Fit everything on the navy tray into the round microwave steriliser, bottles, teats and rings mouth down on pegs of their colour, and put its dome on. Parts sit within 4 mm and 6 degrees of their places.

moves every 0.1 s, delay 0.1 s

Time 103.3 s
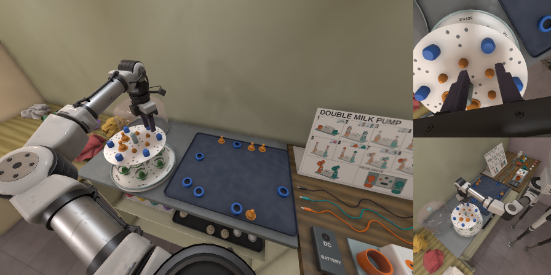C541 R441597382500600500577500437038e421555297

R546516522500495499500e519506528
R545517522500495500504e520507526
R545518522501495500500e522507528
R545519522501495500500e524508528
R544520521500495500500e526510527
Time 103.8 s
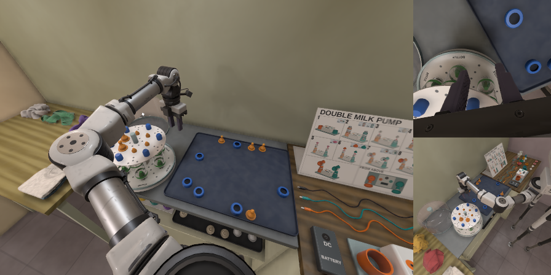C541 R468607395500600500584500445042e433559312

R544520521500495500500e528510526
R544521521500495500500e531509526
R544522521500495500500
R544523521501495500500
R543523521501495500500
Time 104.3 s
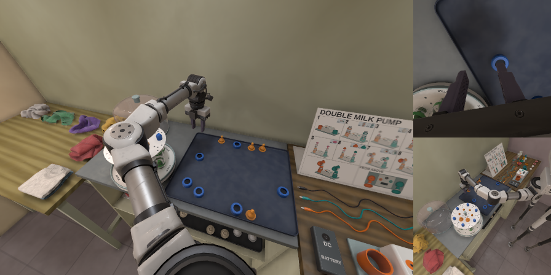C541 R492619407500600500589500454042e451565327

R543524521500495500500
R542525520500495500500e542512519
R539526519501496500500e541511515
R534524517501497500500e540513512
R525520512501497500500e530511508
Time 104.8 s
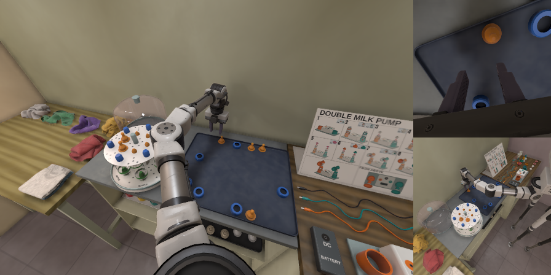C541 R514633418500600500592500461042e474573336

R515514507
R506506504
R501502501
hold
hold
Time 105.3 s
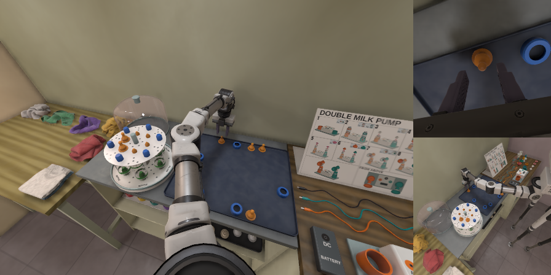C541 R518637420500600501593500462042e479575337

R500506500
R500513500
R500521500
R500526500500500500497
R500523500
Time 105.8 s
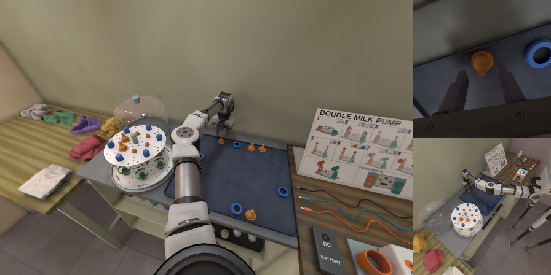C541 R518645420500600501593500462042e479580337

R500516500
R500508500
hold
R500500500500500500497
hold
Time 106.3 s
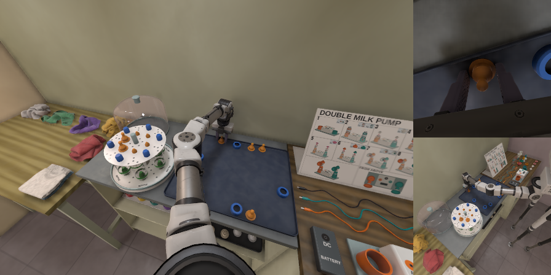C541 R518650420500600501593500463036e480583337

R500499500500500500497
hold
R500500500500500500497
hold
R500500500500500500497
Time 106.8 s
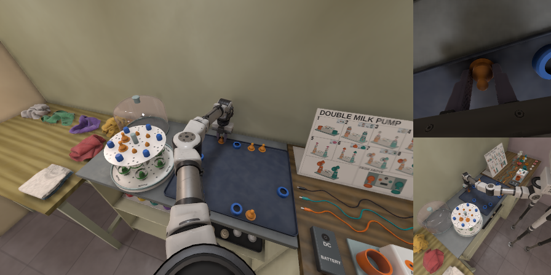C541 R518650420500600500593500463030e480583337

hold
R500500500500500500497
hold
hold
R500500500500500500497
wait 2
R498492499500500500497
R494484498
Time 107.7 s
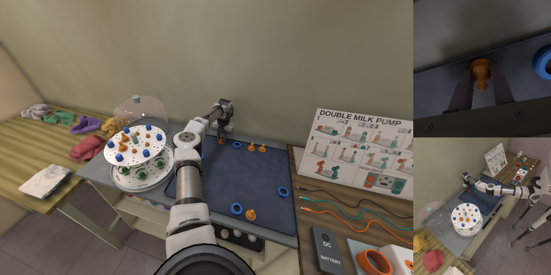C541 R518649419500600500593500463025e479582337

R482475495e478484496
R470470492e467480493
R461467489e461480489
R458468487
R456470487
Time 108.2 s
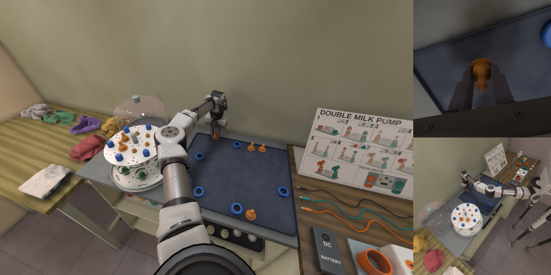C541 R501632415500600501593500463025e462572332

R455471487
R454472487e467484481
R453473487e470483481
R453474486e472487481
R453475486e474488480
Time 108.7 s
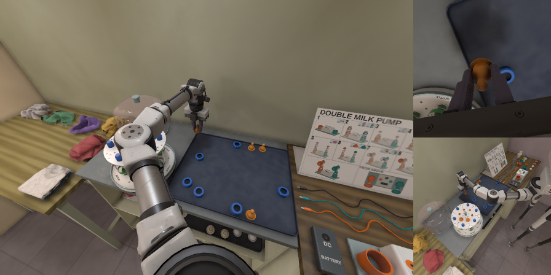C541 R476617407500600501593500462025e444564322

R452476486e476488480
R452476486e479488481
R452477486e481489481
R451479486e482490480
R451480486e484491482
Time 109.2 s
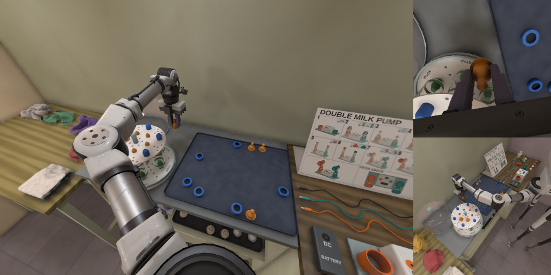C541 R450604399500600501593500462025e432558311

R450482485e486492484
R449485485e487494483
R449489485e488495485
R451497486e489499487
R456505488e490505488
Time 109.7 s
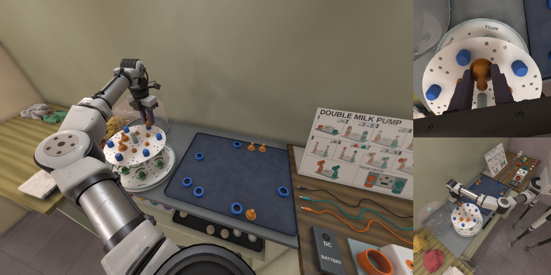C541 R422598391500600501593500462025e425556302

R471513492e493506494
R487515496
R497510499
hold
hold
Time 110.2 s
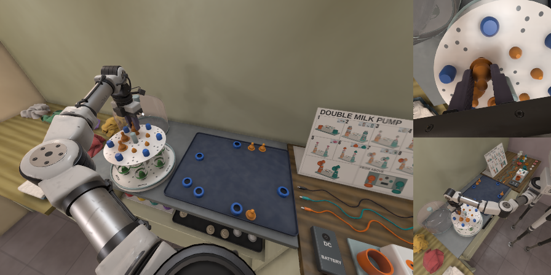C541 R414602389500600501593500462025e423558300

hold
R500505501
R500510501
R500513501
R500513501
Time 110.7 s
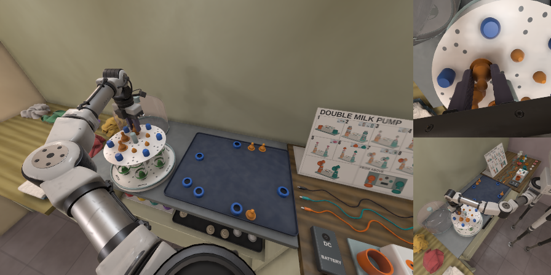C541 R414607389500600501593500462025e422560300

R500511500
R500508500500500500513
R500504500
hold
hold
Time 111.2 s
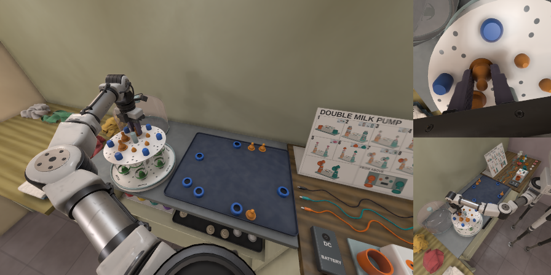C541 R414610389500600501593500462031e422562300

hold
hold
hold
hold
R500491500
R501481499
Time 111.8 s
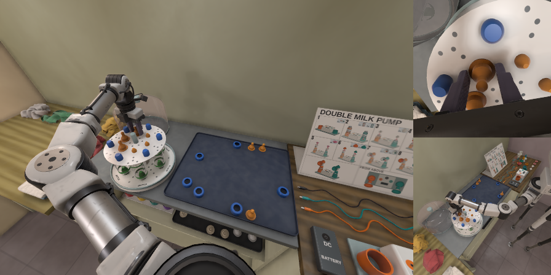C541 R414609389500600501593500462038e422561300

R505469497
R511463493e502478496
R526472484
R540488475
R547500471e486497475
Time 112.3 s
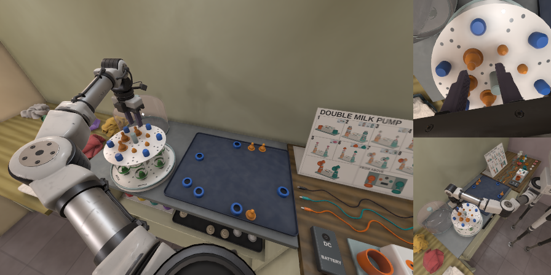C541 R425595383499600501593501462038e420554294

R548505471e488498477
R549509471e491500483
R548511471e493501486
R548513471e494503489
R548514471e496502493
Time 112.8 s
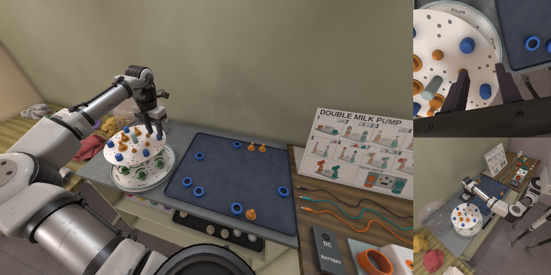C541 R448598369499600501593501462038e415553284

R548514471e498502497
R547515471500500499504e499502499
R547516471e501502503
R547516472e503502507
R547517472e505502511
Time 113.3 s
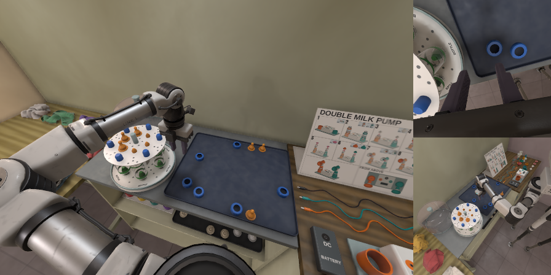C541 R474607353499600501593501462038e415554285

R547517472e507500514
R547517472
R546518472
R545518472
R545519473e520499529
